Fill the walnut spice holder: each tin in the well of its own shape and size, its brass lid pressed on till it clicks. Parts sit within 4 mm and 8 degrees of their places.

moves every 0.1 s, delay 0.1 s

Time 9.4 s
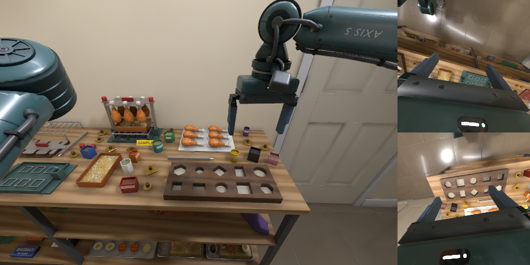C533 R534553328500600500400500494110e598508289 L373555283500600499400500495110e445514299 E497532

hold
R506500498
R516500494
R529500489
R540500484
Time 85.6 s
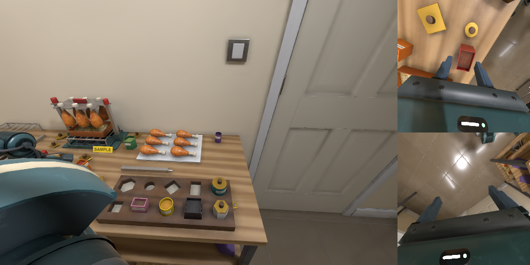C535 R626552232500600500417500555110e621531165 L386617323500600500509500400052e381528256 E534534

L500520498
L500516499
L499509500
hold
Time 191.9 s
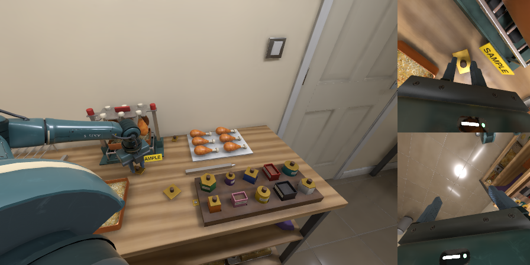C535 R626552232500600500417500555110e621531165 L435628364488599513573500568031e394544307 E534534

hold
hold
hold
hold
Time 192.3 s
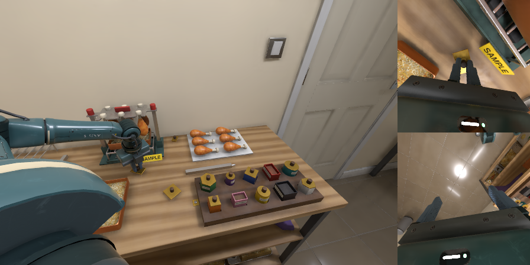C535 R626552232500600500417500555110e621531165 L435628364488599513573500568014e394544307 E534534

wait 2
L500490499
L501478498
L504463498
L508456497500501500500
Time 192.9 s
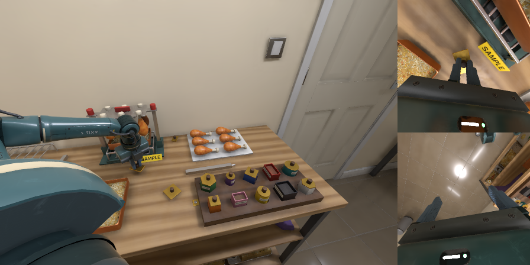C535 R626552232500600500417500555110e621531165 L436622364488598513573500568014e393543306 E534534

L517457496500503500500
L528464496500506500500
L540478496499509500500
L550490496499511500500
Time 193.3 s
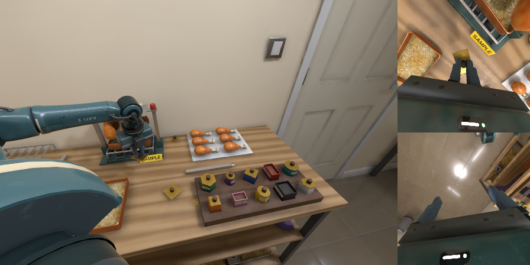C535 R626552232500600500417500555110e621531165 L447605362489598514578500562014e394543308 E534534

L554497497500512500500
L554500497500512500500e529514530
L554500496500512500500
L554500497500512500500
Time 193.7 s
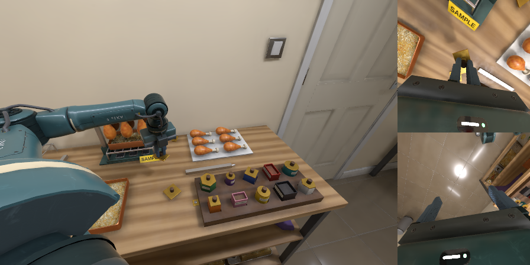C535 R626552232500600500417500555110e621531165 L469604361491598515588500548014e406549320 E534534

L555501496500513500500
L555500497500513499500
L555500496500513499500
L554500496501512500500
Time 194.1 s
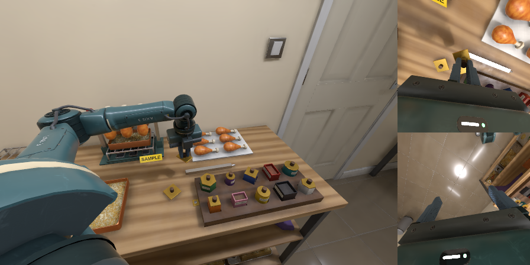C535 R626552232500600500417500555110e621531165 L493604359495599516595500531014e423555331 E534534

L554500496501512500500e546505517
L556500496500512499500e547503514
L555500497500512499500e548502511
L554500496500512500500
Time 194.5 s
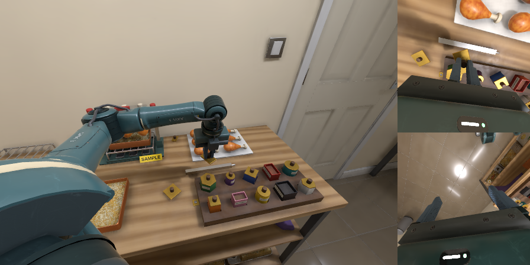C535 R625552232500600500417500555110e621531165 L513604358497599517599500516014e438557336 E534534

L554500496500513500500
L555499496500513499500
L554500496500512499500
L554500496501512499500
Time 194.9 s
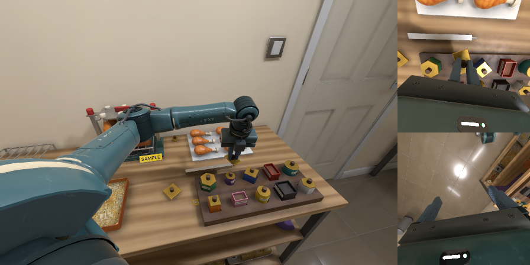C535 R625552232500600500417500555110e621531165 L536604356500599517600500498014e459557338 E534534

L555500496501512500500
L555500496500512500500
L552500496500512499500
L548500497500511499500
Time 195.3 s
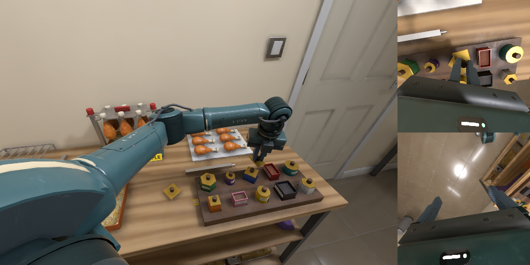C535 R626552232500600500417500555110e621531165 L559604355503599516598501480014e480555334 E534534

L537501498501509499500
L525502498501506499500
L512502499
hold
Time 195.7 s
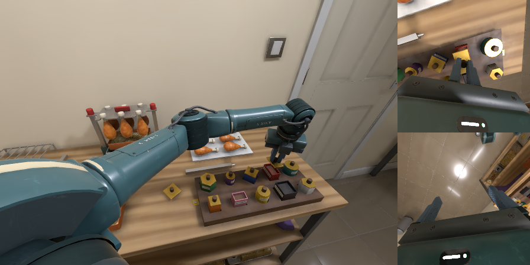C535 R626552232500600500417500555110e621531165 L572605354505598517595500469014e496554328 E534534

L500500501
hold
L500502501
L500509501
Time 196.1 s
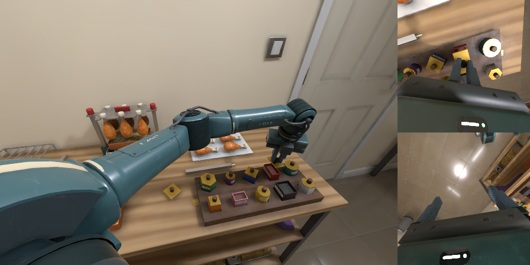C535 R626552232500600500417500555110e621531165 L573605354506598517595500469014e497554327 E534534

L499517503
L499521503
L500519502
L500517500
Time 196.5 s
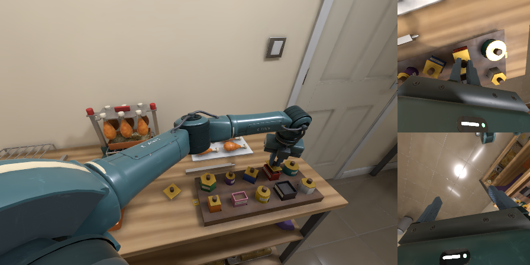C535 R626552232500600500417500555110e621531165 L573612355506598517595500469014e497557326 E534534

L500516501
L500515501
L500519502
L500520502499500501500
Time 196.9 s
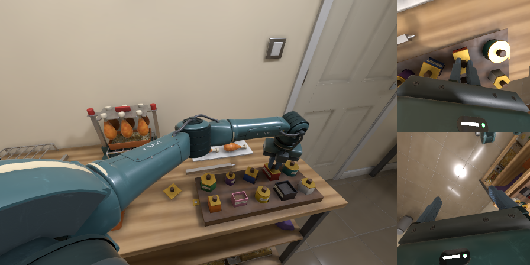C535 R626552232500600500417500555110e621531166 L573615356506598518595500469014e498558327 E534534

hold
hold
L500511501
L500504501
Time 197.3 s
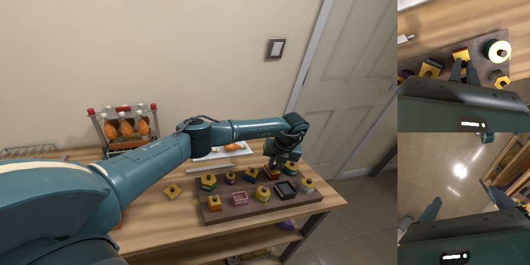C535 R626552232500600500417500555110e621531166 L573615356506598518595500469014e498559326 E534534

L500500500
L500496500
L500495500
hold
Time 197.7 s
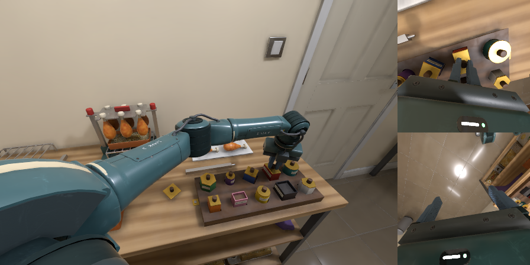C535 R625551232500600500417500555110e621531165 L573614355505598516595500469014e497558326 E534534

hold
hold
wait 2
L500504500
L500507500500500500515
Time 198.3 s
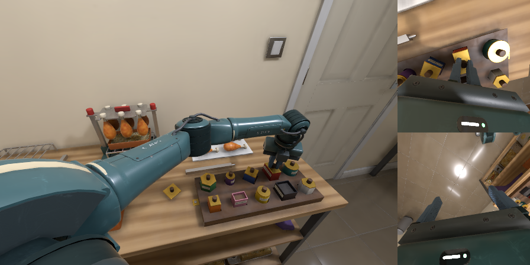C535 R626552232500600500417500555110e621531165 L573614355505598517595500469014e497558326 E534534

L500505500
L500501500
hold
L500498500
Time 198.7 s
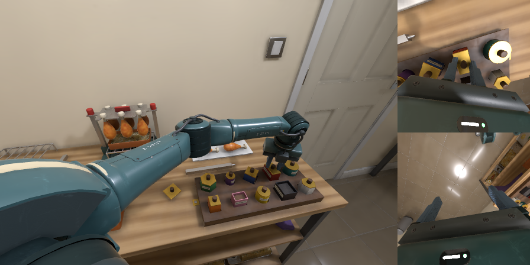C535 R626552232500600500417500555110e621531165 L573615355505598517595500469028e497558326 E534534

L499490500
L498480501499502500500
L492474505498506500500
L485476508497511501500
